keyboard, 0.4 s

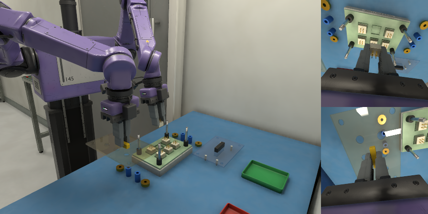R -104 304 548, 0 100 0, 65 0 76, 11. L -2 315 711, 16 98 -12, 64 0 77, 23. Base. Camera 457, 0 35 94, 100 -1 0

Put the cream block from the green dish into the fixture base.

R> x11 L> f33 w1 x23
